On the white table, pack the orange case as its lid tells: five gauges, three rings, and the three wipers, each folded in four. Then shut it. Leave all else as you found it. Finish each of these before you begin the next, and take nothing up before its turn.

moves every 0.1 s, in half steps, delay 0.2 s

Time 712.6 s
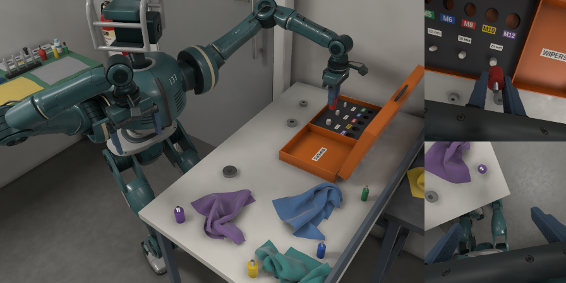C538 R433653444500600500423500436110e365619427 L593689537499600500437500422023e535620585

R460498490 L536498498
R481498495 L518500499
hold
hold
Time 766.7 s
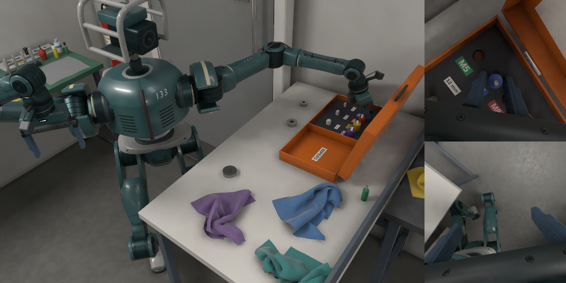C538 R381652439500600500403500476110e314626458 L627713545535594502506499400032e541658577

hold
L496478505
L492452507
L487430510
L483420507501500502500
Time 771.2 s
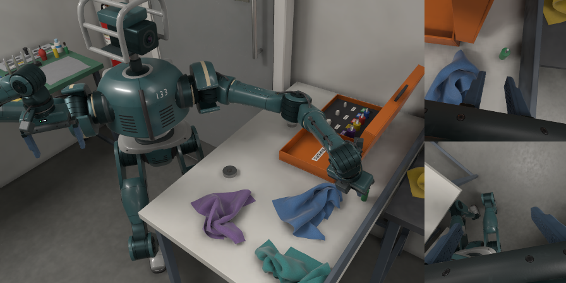C538 R381652439500600500403500476110e314626458 L585702438532588534572501430032e549662492

hold
L500500500
L502502499
L508506502
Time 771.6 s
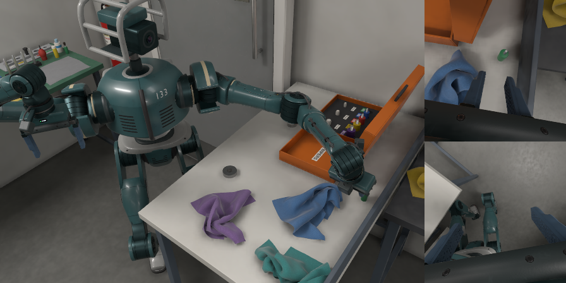C538 R381652439500600500403500476110e314626458 L585702438532588535573500432032e549663491

L515514506
L524522510
L529526511502502499500
L527526515
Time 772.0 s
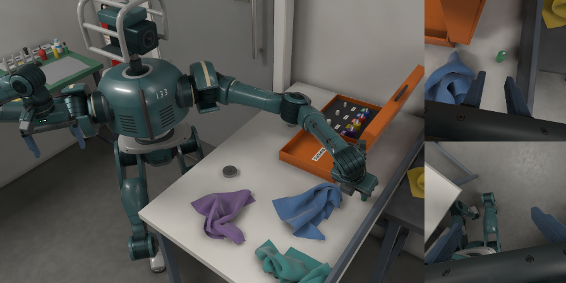C538 R381652439500600500403500476110e314626458 L589705439532588535573500431032e549663491

L524528518
L522530522
L519528521
L513522515
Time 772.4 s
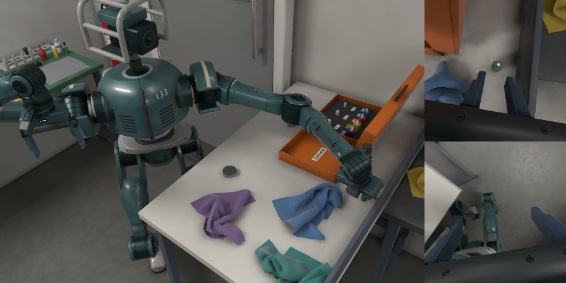C538 R381652439500600500403500476110e314626458 L594710442533588535572500431032e549665493

L508514509
L503506505
hold
hold
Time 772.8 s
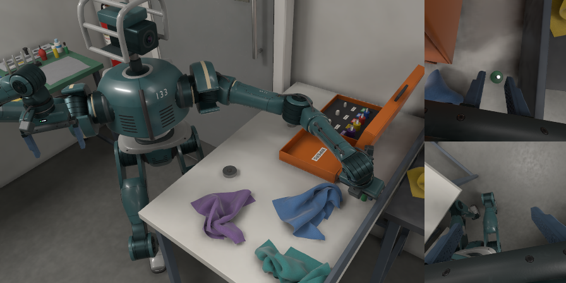C538 R381652439500600500403500476110e314626458 L596714445533588535572500431032e551667496

L500500500
L500500500500500500477
hold
hold
hold
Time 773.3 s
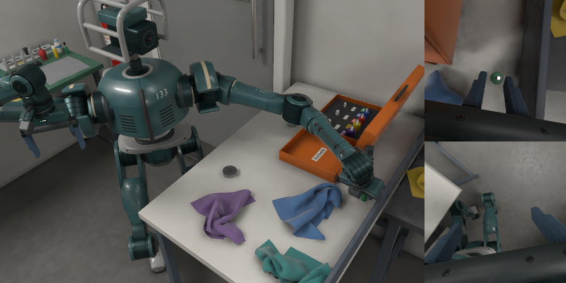C538 R381652439500600500403500476110e314626458 L596714445533588535572500431024e551667496

hold
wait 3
L494478494
L487452485
L472434475500504500500e494470490
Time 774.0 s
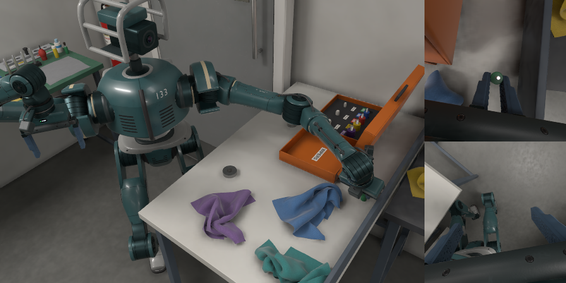C538 R381652439500600500403500476110e314626458 L596714445533588535572500431017e551667496

L459430468500510500500
L445436464500520500500
L434450464498528501500
L433460478499532503500
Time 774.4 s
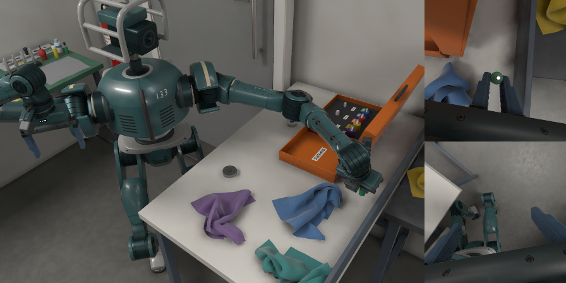C538 R381652439500600500403500476110e314626458 L591702440535588533570500428017e550662493

Re498500501 L439466493498532505500e511482524
L446474510498530508500e516480537
L453482522497530511500e518486545
L456486532498530513500e519492554
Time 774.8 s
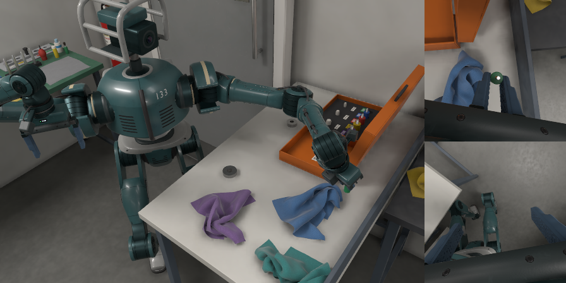C538 R381652439500600500403500476110e314626458 L576692435540589524551500414017e551659496

L454484537498530513500e517492555
L455484539497528511500e515492556
L456484541497528511500e513490555
L461488540498530513500
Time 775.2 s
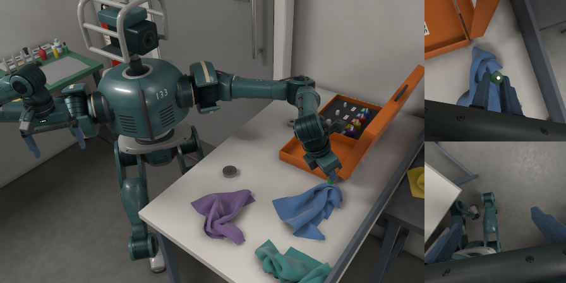C538 R381652439500600500403500476110e314626458 L566688441538592512530501404017e555656507

L469488543498528513500
L483488555498520508500
L499490572500512504500
L520494580
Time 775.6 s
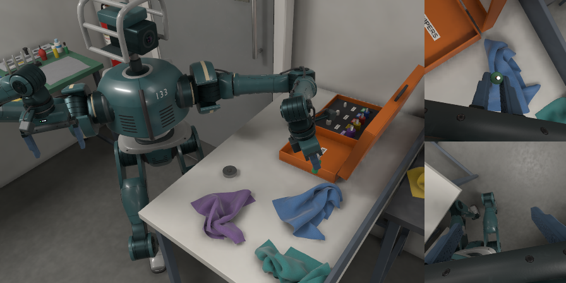C538 R381652439500600500403500476110e314626458 L557684452531595502506500400017e558656522

L537498585500500500500
L542500587501498497500
L543500588501496497500
L545500587501496497500
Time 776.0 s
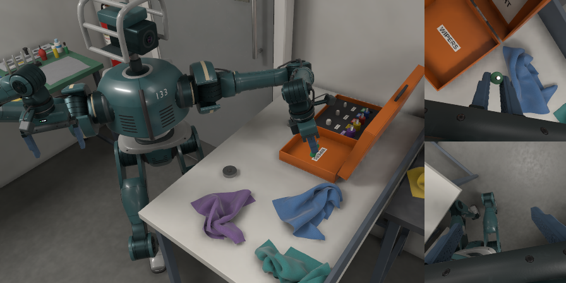C538 R381652439500600500403500476110e314626458 L561683467530595500502499400017e558657537

L544500586501498497500
L545500587501498497500
Re500500500 L545500585501496497500e463494581
L552502583501492497500e456474577
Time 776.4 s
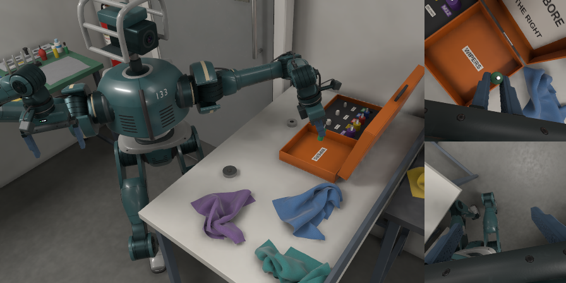C538 R381652439500600500403500476110e314626458 L570684487532595501504499400017e553659556

L555502581502490495500e454460569
L560502578502488495500
L565502574502486495500
L566506573502484495500
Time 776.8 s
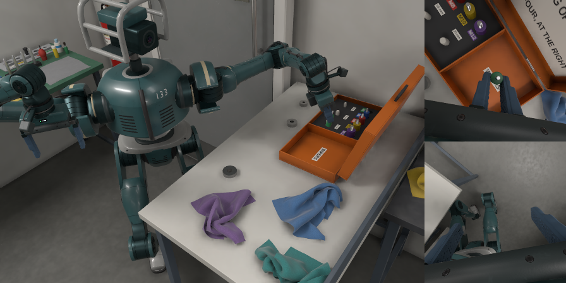C538 R381652439500600500403500476110e314626458 L582684505535594503510500400017e544655573

L565506571503486494500
L564506572503486494500
L565504574501484493500
L565504574502486495500
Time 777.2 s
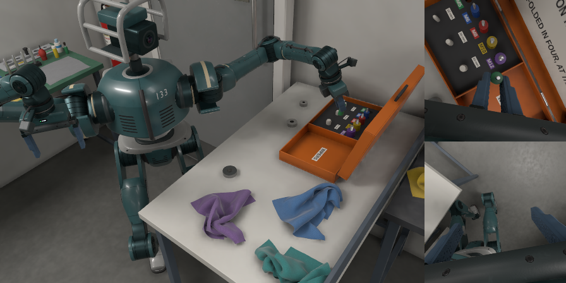C538 R381652439500600500403500476110e314626458 L596685521538592508520501402017e538653579

L567504575502486495500e498506504
L565506571502486495500
L565506571502486492500
L565506571502486492500
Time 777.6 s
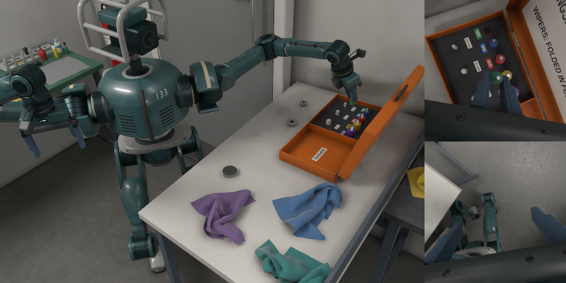C538 R381652439500600500403500476110e314626458 L610686538540591513531500405017e536653582

L565510567502486495500
L564528544502488496500
L559548515502492496500
L544548493501496497500
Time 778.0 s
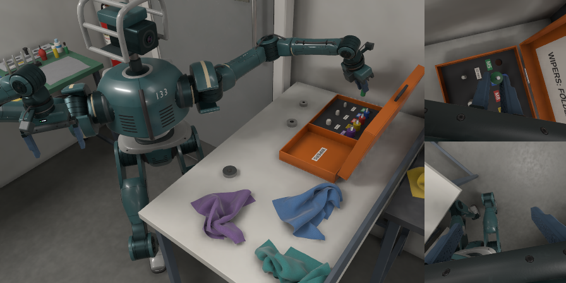C538 R381652439500600500403500476110e314626458 L625688554542589519541500409017e537653580

L526534485
L509516488
hold
L501500497
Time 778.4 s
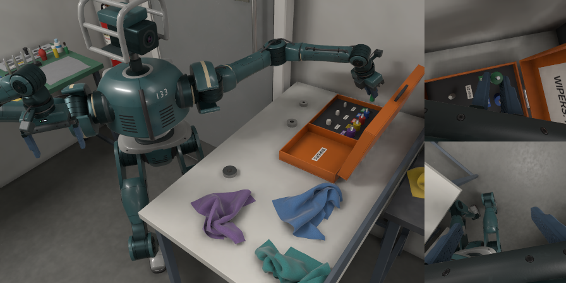C538 R381652439500600500403500476110e314626458 L634697555543588521545500411017e543655574

hold
L499502498
L499510498
L499520498
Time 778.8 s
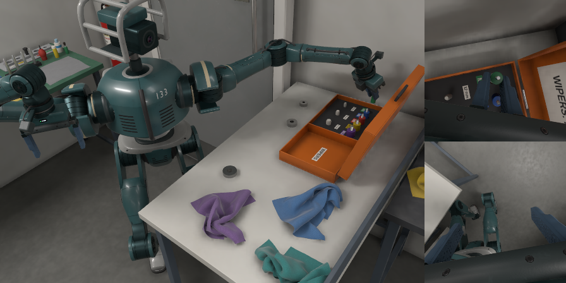C538 R381652439500600500403500476110e314625458 L635698554543588521545500411017e543655574

L498532497
L496536498
L497530499
L499520498
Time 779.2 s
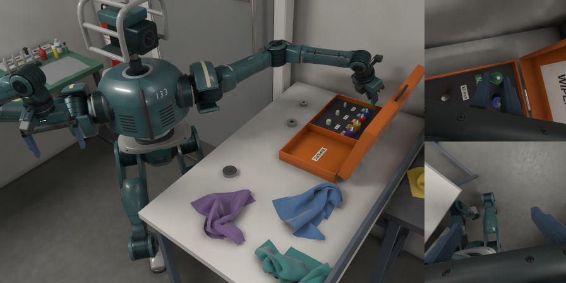C538 R381652439500600500403500476110e314625458 L635702554543588521545500411017e543655574

hold
hold
hold
L498502501
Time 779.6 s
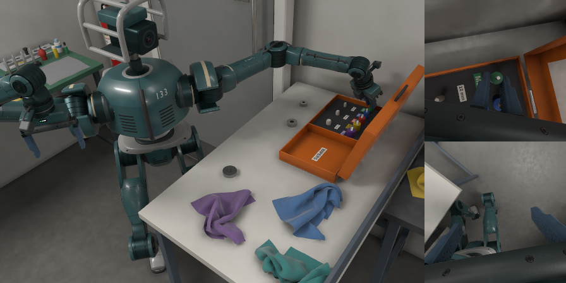C538 R381652439500600500403500476110e314625458 L634707553543588521545500411017e543656574

L499506503502502499500
L501510502
L500512500
L500512500
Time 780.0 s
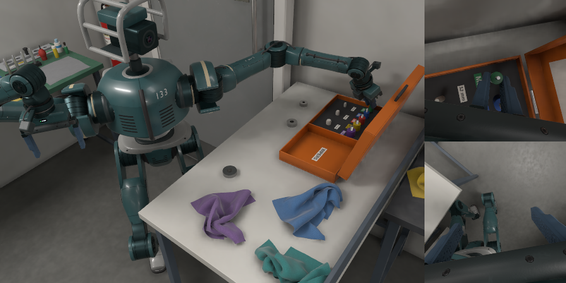C538 R381652439500600500403500476110e314625458 L634708553543588521544500410017e543656574

L500510500
L500510500
L500512500
L500512500
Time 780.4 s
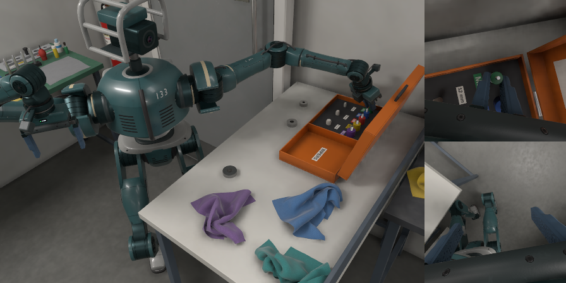C538 R381652439500600500403500476110e314625458 L634710553543588521544500410017e543656574

L500510500
L500510500
L500510500
L500508500
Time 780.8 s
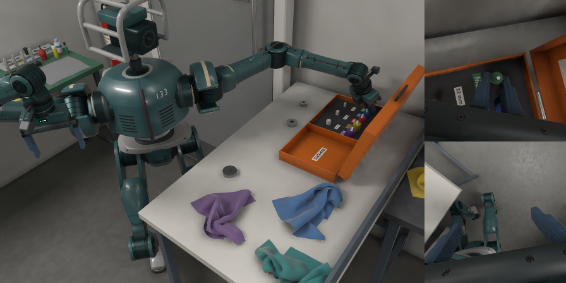C538 R381652439500600500403500476110e314625458 L634713553543588521544500410017e543657574

L500508500
L500502500
hold
hold
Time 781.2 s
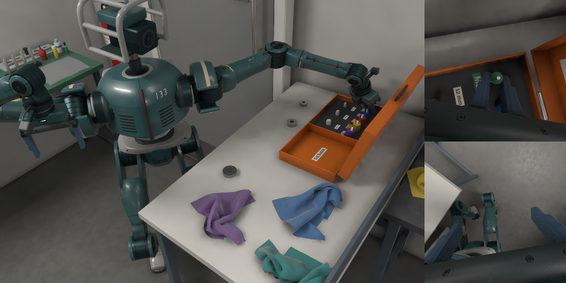C538 R381652439500600500403500476110e314625458 L634713553544587521544500410017e543657574

hold
hold
hold
L500502500500500500510
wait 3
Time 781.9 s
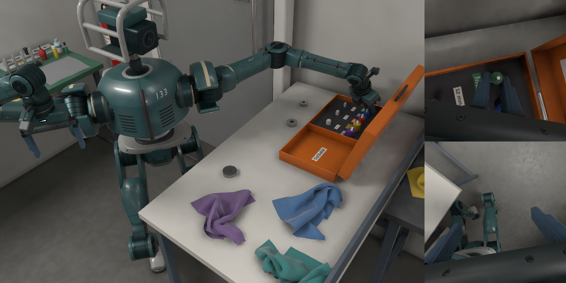C538 R381652439500600500403500476110e314625458 L634713553544587521544500410017e543657574

hold
hold
L496478500
L491454500
L487434501
